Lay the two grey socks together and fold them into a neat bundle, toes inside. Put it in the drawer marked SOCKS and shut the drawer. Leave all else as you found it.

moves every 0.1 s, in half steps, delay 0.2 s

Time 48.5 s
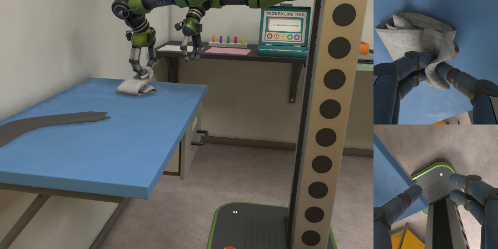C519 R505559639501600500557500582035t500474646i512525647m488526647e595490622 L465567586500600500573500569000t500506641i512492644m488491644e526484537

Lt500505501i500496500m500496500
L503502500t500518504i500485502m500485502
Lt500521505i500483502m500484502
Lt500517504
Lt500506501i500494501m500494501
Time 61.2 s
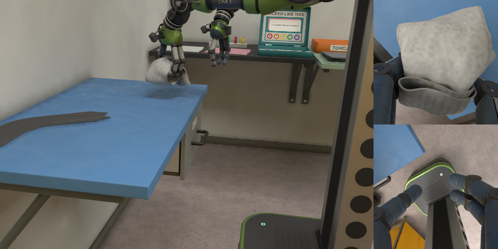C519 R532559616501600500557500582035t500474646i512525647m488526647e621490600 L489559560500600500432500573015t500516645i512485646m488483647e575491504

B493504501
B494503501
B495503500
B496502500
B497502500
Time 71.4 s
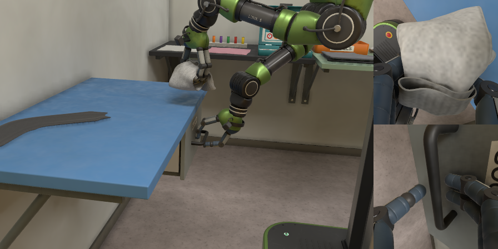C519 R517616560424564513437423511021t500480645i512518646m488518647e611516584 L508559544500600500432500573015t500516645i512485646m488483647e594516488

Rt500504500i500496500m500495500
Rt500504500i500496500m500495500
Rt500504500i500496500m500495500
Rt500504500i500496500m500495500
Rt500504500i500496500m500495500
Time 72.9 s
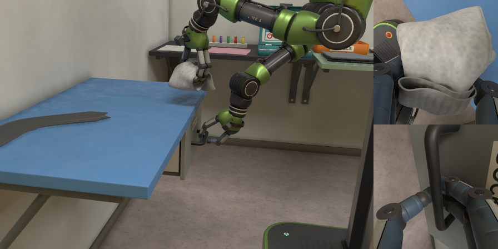C519 R517617560425564513437423511000t500498642i512501644m488499645e610516584 L507559544500600500432500573015t500516645i512485646m488483647e594516488

R580496485 L521500504500514500500
R603496481 L526500505501518501500
R618496479 L527500506501520501500
R624496479 L530502506500522500500
R624496479 L544504509500524500500
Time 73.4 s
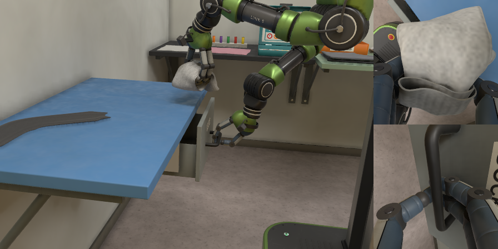C519 R534617557425564513437423511000t500498642i512500644m488499645e623517590 L511560545500600500440500580015t500516645i512485646m488483647e596516487

R624496479 L563506512500526500500
R624496479 L583506517500530500500
R622496478 L595508521500532500500
R618496479 L600508522500532500500
R611496481 L597510520501528499500
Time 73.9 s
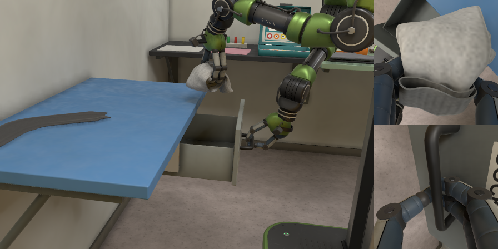C519 R561617552424564514437423511000t500498642i512500644m488499645e632516602 L526561548500600500458500591015t500516645i512485646m488483647e603517483

R590496483 L578508516501522499500
R566496488 L557506512501516499500
R537496493 L533502506501510499500
R517496497
hold
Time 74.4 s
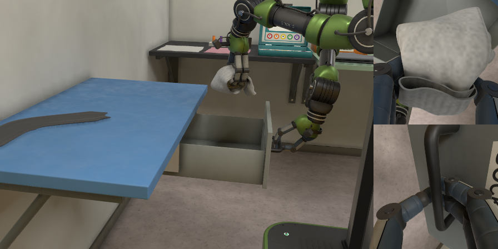C519 R579617549424564513437423511000t500498642i512500644m488499645e629515609 L541563551500600500473500596015t500516645i512485646m488483647e610516477

R504496498
hold
hold
hold
hold
L504498498
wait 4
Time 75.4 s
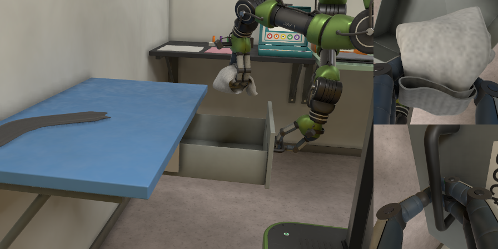C519 R580617549424564513437423511000t500498642i512500644m488499645e629515609 L542563551500600500474500596015t500516645i512485646m488483647e610516477

hold
L501516499
L501538499
L501568499
L500592500
L499610499500500503500
L499620499
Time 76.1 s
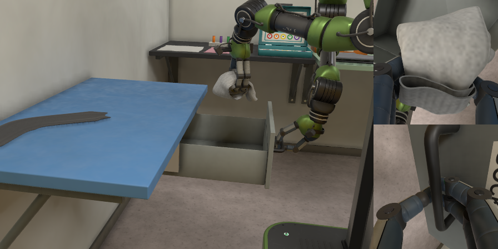C519 R580617549424564513437423511000t500498642i512500644m488499645e629515609 L542571551501600500474500597015t500516645i512485646m488483647e610516477

L499624499
L499624499
L499624499
L500620497
L506604500
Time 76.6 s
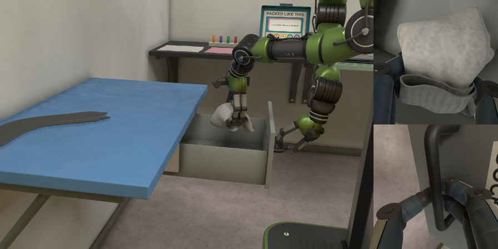C519 R580617549424564513437423511000t500498642i512500644m488499645e629515609 L541599551500600500474500597015t500516645i512485646m488483647e606517480

L513584501
L523564505
L531548508
L534538507
L530532506
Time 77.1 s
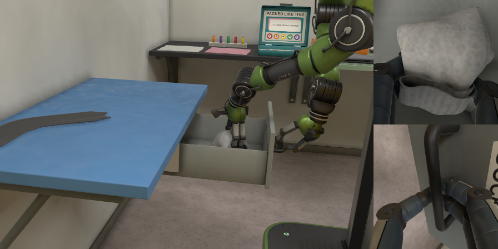C519 R580617549424564513437423511000t500498642i512500644m488499645e629515609 L543620552500600500474500597015t500516645i512485646m488483647e601517486

L519520504
hold
hold
hold
hold
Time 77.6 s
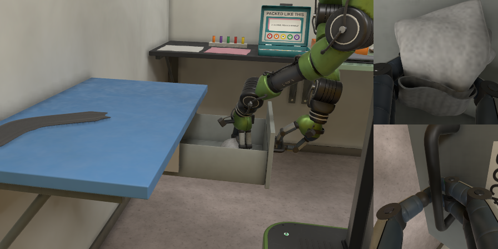C519 R580617549424564513437423511000t500498642i512500644m488499645e629515609 L548625553499600500474500597015t500516645i512485646m488483647e600516487

L503500500t500502501i500498501m500498500
Lt500518504i500483504m500483503
Lt500539504i500459504m500461503
Lt500550499i500450499m500453499
Lt500538496i500462496m500463496
hold
Lt500507498
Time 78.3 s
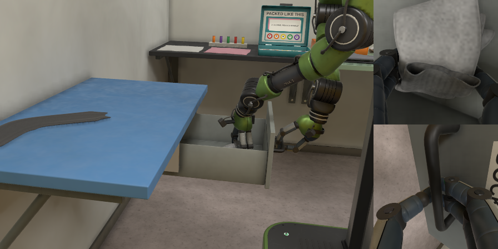C519 R580617549424564513437423511000t500498642i512500644m488499645e629515609 L548625553499600500474500597101t500560649i512441650m488442650e600516487

hold
L501492499
L501474499
L501452499
L500438500
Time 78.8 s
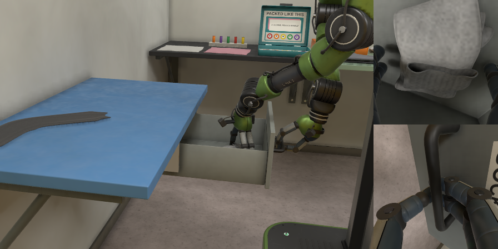C519 R580617549424564513437423511000t500498642i512500644m488499645e629515609 L548625553499600500474500597126t500572646i512429647m488429647e601517486

L501430499
L501420499
L503408500
L501390501
L501378499
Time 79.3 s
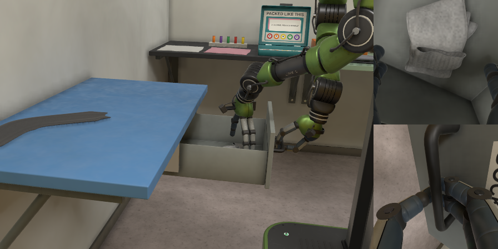C519 R580617549424564513437423511000t500498642i512500644m488499645e629515609 L548610553499600500474499597126t500572646i512429647m488429647e608517479

L500370494
L498374482
L490390452
L485416420
L477444393
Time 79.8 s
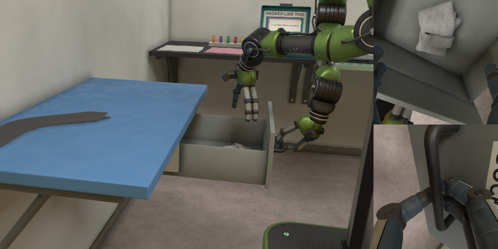C519 R580617549424564513437423511000t500498642i512500644m488499645e629515609 L547582551499600501474499596126t500572646i512429647m488429647e614516473

L475466381
L475480378
L477486390
L482490414497502500500
L488494442
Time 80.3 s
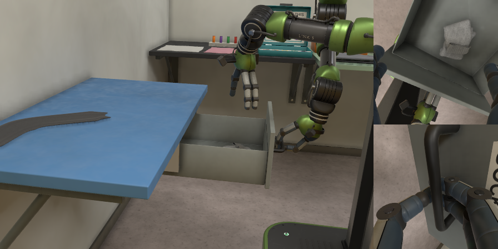C519 R580617549424564513437423511000t500498642i512500644m488499645e629515609 L542572527500600501474499596126t500572646i512429647m488429647e625514473

L493496469
hold
hold
hold
R489496500
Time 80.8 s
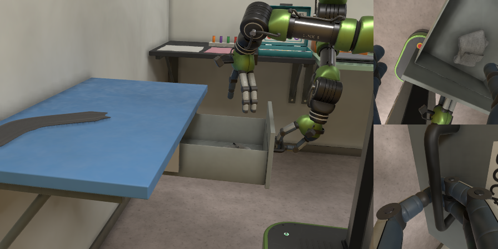C519 R580617549424564513437423511000t500498642i512500644m488499645e629515609 L540571517500600500474500597126t500572646i512429647m488429647e627514475

R470496505
R442498509
R420498512
R400498516
R390498518
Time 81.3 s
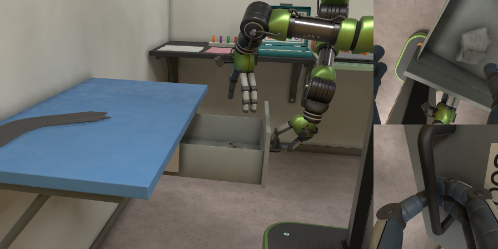C519 R571617550424564513437423511000t500499642i512500644m488498644e631515606 L540571517500600500475500597126t500572646i512429647m488429647e627514475

R385498521
R383498519
R383498519t500522485i500484490m500483489
R383498519t500516489i500489493m500488492
R385498521t500511493i500493496m500492495
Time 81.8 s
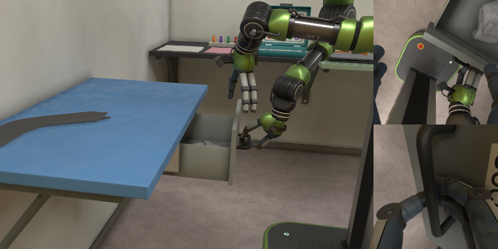C519 R545617555424564513437423511000t500499642i512500644m488497644e629516595 L540571517500600500475500597126t500572646i512429647m488429647e627514475

R386498519t500519487i500487492m500485490
R399498517t500524483i500483489m500481487
R414498515
R441498510t500523485i500483490
R463498507m500481489
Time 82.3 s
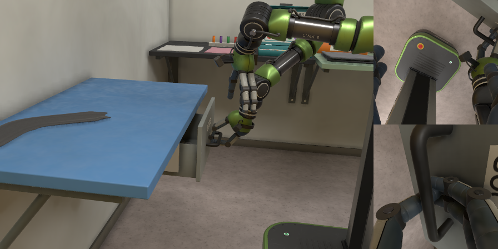C519 R521617559424564513437423511000t500499641i512499643m488497643e613516585 L540571517500600500475500597126t500572646i512429647m488429647e627514475

R483498503
hold
hold
hold
R499498501m500482488
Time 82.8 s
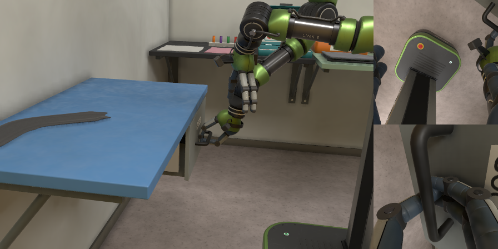C519 R516617560424564513437423511000t500500641i512499643m488497644e609515583 L540571517500600500475500597126t500572646i512429647m488429647e627514475

R494498503
R492498503
R490498502
R490498502
R490498502
R490498502
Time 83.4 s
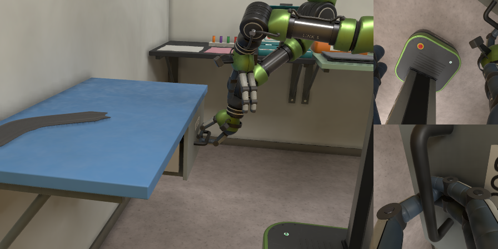C519 R515617560424564513437423511000t500500641i512498643m488496643e607515583 L540571517500600500475500597126t500572646i512429647m488429647e627514475

R490498502
R490496502
R489496503
R487498502
R501500501
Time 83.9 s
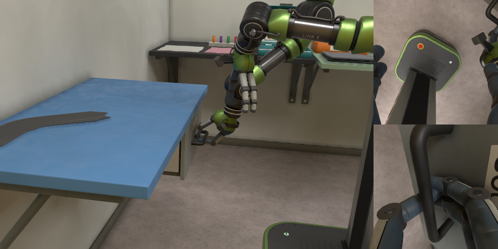C519 R513617560424564513437423511000t500500641i512497642m488496643e605514582 L540571517500600500475500597126t500572646i512429647m488429647e627514475

R503498500
hold
hold
hold
hold
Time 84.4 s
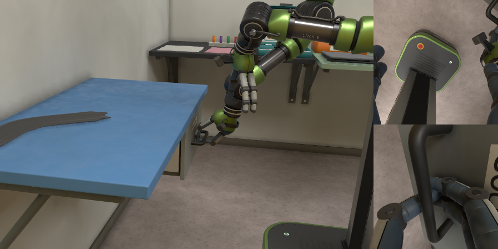C519 R513617560424564513437423511000t500500641i512496642m488496643e606515582 L540571517500600500475500597126t500572646i512429647m488429647e627514475

Rm500483489
R501496499t500518488i500490493m500487492
R507492498t500501498i500505500m500504499
R514486497t500480504i500521504m500523503
R528474496t500476504i500526504
R544462492t500485505i500516505m500514504
R558452491t500490502i500518503m500516503
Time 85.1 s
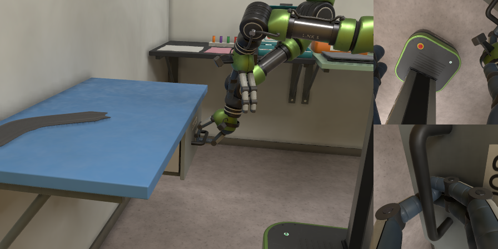C519 R514616560424564513437423511000t500492642i512504643m488504643e609515584 L539571517500600500475500597126t500572646i512429647m488429647e627514475

R566448491t500495501i500508501m500509501
R563444491t500487499i500513499m500515500
R561450491t500483500i500515500m500517500
R549460494t500487500i500512500
R537472496
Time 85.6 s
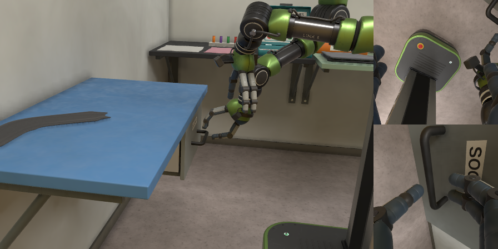C519 R526605558425564513437423511040t500471646i512528647m488527647e625517591 L540571517500600500475500597126t500572646i512429647m488429647e627514475

R521484498
R511492500
hold
hold
hold
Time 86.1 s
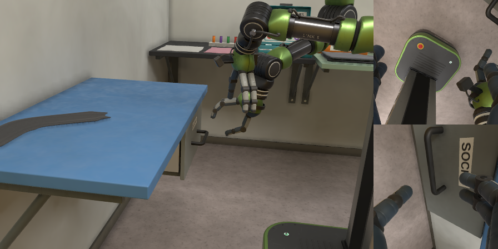C519 R532600557425564513437423511060t500461646i512537647m488538647e630516594 L540571517500600500475500597126t500572646i512429647m488429647e627514475

hold
hold
hold
hold
hold
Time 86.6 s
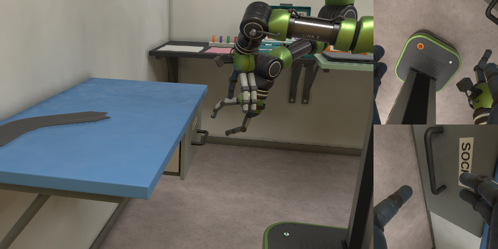C519 R533600557424564513437423511060t500461646i512538647m488538647e630516594 L540571517500600500475500597126t500572646i512429647m488429647e627514475

hold
hold
hold
hold
hold
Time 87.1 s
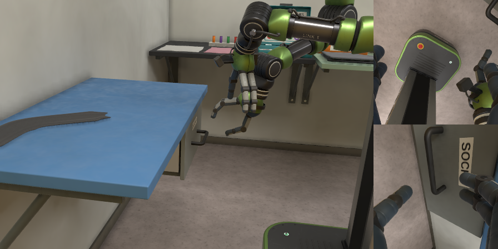C519 R533600557424564513437423511060t500461646i512538647m488538647e630516594 L540571517500600500475500597126t500572646i512429647m488429647e627514475

done
